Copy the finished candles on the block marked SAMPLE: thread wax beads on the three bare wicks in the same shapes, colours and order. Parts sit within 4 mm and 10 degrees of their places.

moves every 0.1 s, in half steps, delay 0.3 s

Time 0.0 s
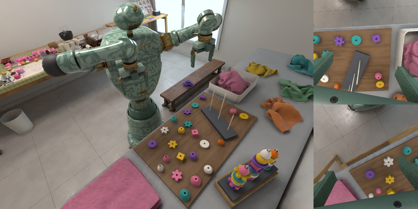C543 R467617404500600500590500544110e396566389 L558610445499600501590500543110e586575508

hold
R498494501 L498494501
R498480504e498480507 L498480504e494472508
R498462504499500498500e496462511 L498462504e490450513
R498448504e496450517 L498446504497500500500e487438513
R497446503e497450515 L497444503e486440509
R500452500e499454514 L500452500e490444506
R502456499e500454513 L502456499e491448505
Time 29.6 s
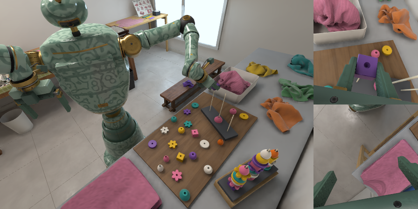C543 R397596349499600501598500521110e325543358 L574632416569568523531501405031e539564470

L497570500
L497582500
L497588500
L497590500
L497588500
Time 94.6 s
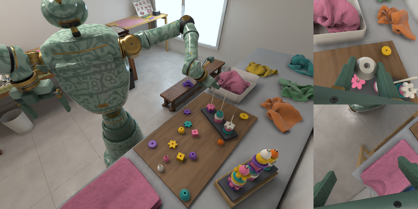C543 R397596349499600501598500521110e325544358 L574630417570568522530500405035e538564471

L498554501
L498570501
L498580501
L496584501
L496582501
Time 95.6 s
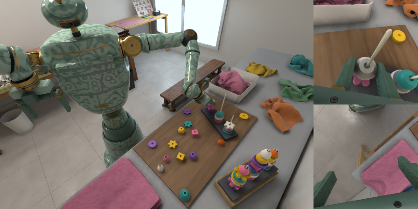C543 R397596349499600501598500521110e325544358 L573661417570568523530500405035e542580461

hold
L498498501500500500500
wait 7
L498498501500500500513
hold
hold
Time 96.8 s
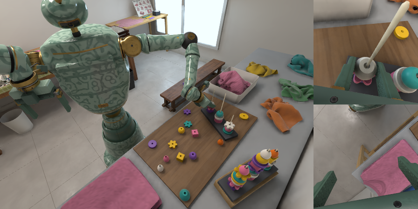C543 R397596349499600501598500521110e325544358 L573664417570568522530500405035e542581461

hold
L496496498
L476480494
L455470490498498501500
L439480496500494500500
L426498505500492500514
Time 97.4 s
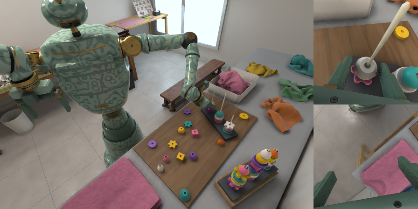C543 R397596349499600501598500521110e325544358 L572663416570568523530500405048e542581461

L412516511500490500500
L406526516500488500500
L409530516500488500500
L415528514501490502500
L435522510501492502500
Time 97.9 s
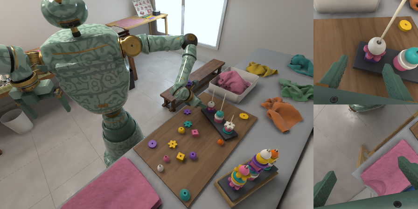C543 R397596349499600501598500521110e325544358 L553661417568568526536500407062e542587458

L460516508502494499500
L480510504
hold
hold
hold
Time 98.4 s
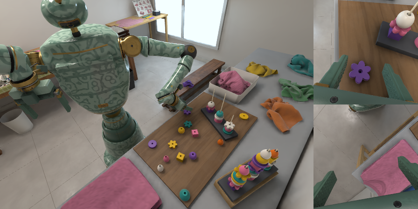C543 R397596349499600501598500521110e325544358 L536667420567568531543500410062e540597453

L504510502
L508524504
L511538507
L511546507498502501500
L505542503
